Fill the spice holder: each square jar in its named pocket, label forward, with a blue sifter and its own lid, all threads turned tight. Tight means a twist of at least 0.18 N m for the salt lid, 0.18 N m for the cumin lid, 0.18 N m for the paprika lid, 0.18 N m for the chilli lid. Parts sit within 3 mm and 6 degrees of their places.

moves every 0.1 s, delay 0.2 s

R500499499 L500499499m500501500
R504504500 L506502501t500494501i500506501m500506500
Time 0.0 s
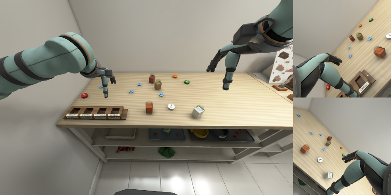C543 R553537314500600500506500600081t513490603i518589604m503590605e617509257 L461562335500600500494500400080t513510603i518411604m503410605e391537287

R510511503 L515507504500499500500t500489501i500511501m500512500
R519521506 L527514509500497500500t500492501i500512501m500512500
R526530509 L537520513500496500500t500495500i500504500m500505500
R530535511 L543522514501496500500t500495500i500503500m500504500
R532537511 L545524514501496500500t500488501i500506501m500503500
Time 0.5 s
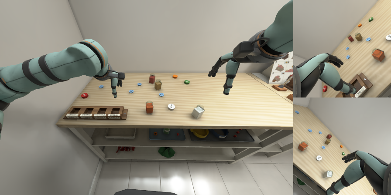C543 R561546318500600500506500600081t513490603i518589604m503590605e622514254 L472569339500600499498499400066t513501605i518423606m503422605e401540295

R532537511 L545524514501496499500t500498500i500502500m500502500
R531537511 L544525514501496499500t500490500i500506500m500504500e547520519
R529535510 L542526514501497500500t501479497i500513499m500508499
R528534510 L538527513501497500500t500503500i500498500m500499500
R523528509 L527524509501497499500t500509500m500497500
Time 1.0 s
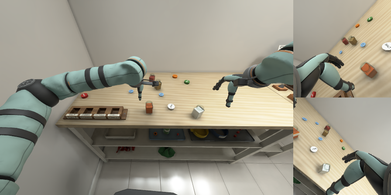C543 R578568324500600499506501600081t513490603i518589604m503590605e628523246 L496583348499600499505499400046t513488605i518430606m504427605e425548306

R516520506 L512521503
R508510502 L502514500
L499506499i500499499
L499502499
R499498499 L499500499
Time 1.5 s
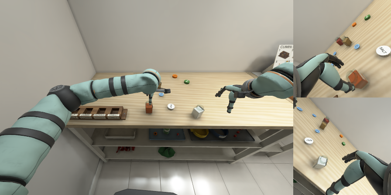C543 R586578328500600500506500600081t513490603i518589604m503590605e629526244 L504593350500600499508499400059t513496605i518425606m503425605e433554308

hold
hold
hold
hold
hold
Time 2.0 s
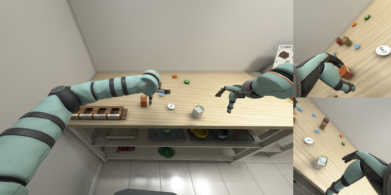C543 R586578328500600500506500600081t513490603i518589604m503590605e629526244 L504594351500600500508500400059t513497605i518425605m503425605e433554308

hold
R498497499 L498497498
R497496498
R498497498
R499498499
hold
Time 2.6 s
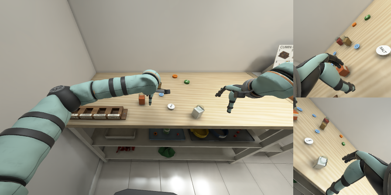C543 R586578327500600500506500600081t513490603i518589604m503590605e629526244 L503593350500600500508500400059t513497605i518425605m503425605e432554308

L499498499
L495496504501501500500
L491494512501502500500
L486491521500503500500
L480488528500503500500
L478491531500503500500
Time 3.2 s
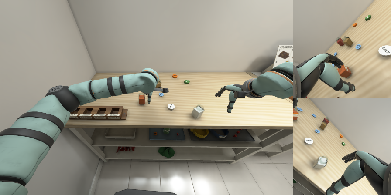C543 R586578328500600500506500600081t513490603i518589604m503590605e629526244 L501592354500600500506500400059t513497605i518425605m504425605e430554307

L480496530500504499500
L486502521501503499500
L493509508
L497509501
L499504499
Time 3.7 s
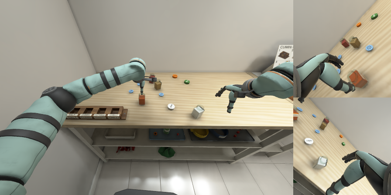C543 R586578327500600500506500600081t513490603i518589604m503590605e629526244 L492591369500600499500499400059t513497605i518425605m504425605e428555306

hold
hold
L499499498
hold
hold
L499508499
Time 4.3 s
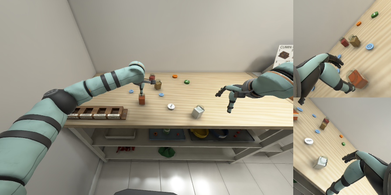C543 R586578327500600500506500600081t513490603i518589604m503590605e629526244 L492593369500600500500500400059t513497605i518425605m504425605e427556306

L500518500
L500524500
L499525499t500499499i500504500m500503500
L499521498t500496499i500506500m500505500
L499514498t500496500i500506500m500505500
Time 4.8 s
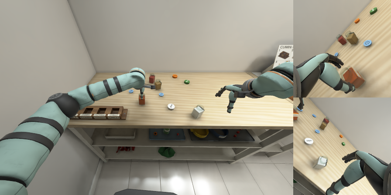C543 R586578328500600500506500600081t513490603i518589604m503590605e629526244 L492604369500600500500500400059t513497605i518425605m504425605e428562306

L499506499t500494500i500506500m500505500
L499501499t500494500i500506500m500505500
Li500505500m500505500
Lt500495500i500505500m500505500
Lt499496500i500499500m500505500
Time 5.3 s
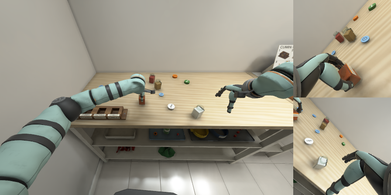C543 R586578327500600500506500600081t513490603i518589604m503590605e629526244 L492608369500600500500500400043t513489604i518434605m504433605e428564305

Lt500499500i500500501m499500500
Lt501487499i500508499m500503499
Lt502475495i499517497m500508498
Lt503466490i499522494m501512497
hold
L499496499t503466489i500523494m500513497
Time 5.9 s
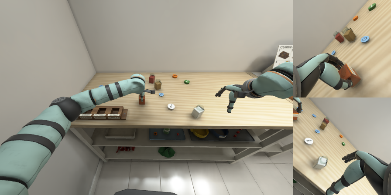C543 R586578328500600500506500600081t513490603i518589604m503590605e629526244 L492608369500600500500500400038t513486604i517436605m503435605e428564305

L499486499
L497475498500501500500m500513496
L487467494500508500500
L477466490500517500500
L466477486500524500500
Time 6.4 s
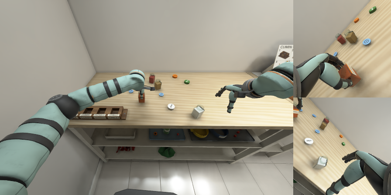C543 R586578327500600500506500600081t513490603i518589604m503590605e629526244 L490599368500600500495500400038t513486605i518436605m503436605e424560305

L459489483500529500500
L458495483500531500500
L458496483500531500500
L458496483499531500500
L458496483499531500500
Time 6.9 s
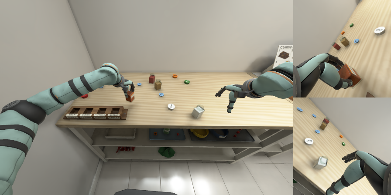C543 R586577327500600500506500600081t513490603i518589604m503590605e630526244 L470593360500600501445501417038t513486605i518436605m503436605e400560294

L457496483500531500500
L458496482500531500500
L458496482499531500500
L458497483499531500500
L460499484499530500500
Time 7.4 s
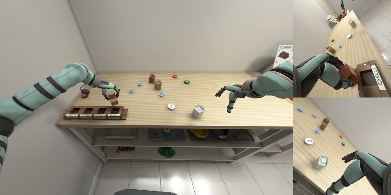C543 R586577328500600500506500600081t513490603i518589604m503590605e630526244 L447591351500600501407500462038t513486605i518436605m503436605e387560283

L464502485499527501500
L477509490499517501500
L490514495500507500500
L497510497500503500500
L499504498
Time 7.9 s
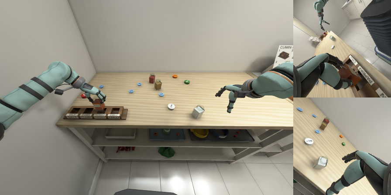C543 R586578328500600500506500600081t513490603i518589604m503590605e630526244 L432595345501600501400501500038t513486605i518436605m503436605e384561280

hold
L500499499
hold
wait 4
L501498498
L502498498
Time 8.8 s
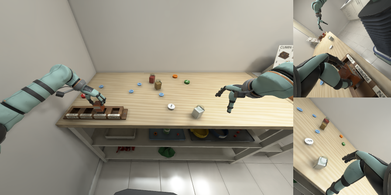C543 R586578328500600500506500600081t513490603i518589604m503590605e630526244 L431597345500600500400500501038t513486605i518436605m503436605e384562280

L501498499
hold
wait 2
L500500499
L499502499500499500500
L500503499
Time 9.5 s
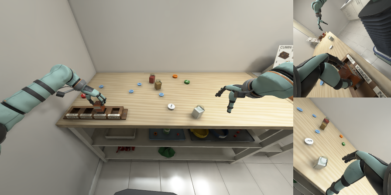C543 R586578328500600500506500600081t513490603i518589604m503590605e630526244 L432597345500600500400500501038t513486605i518436605m503436605e385562280

L500503499
L500503499
L500503499
L500503499
L500503499
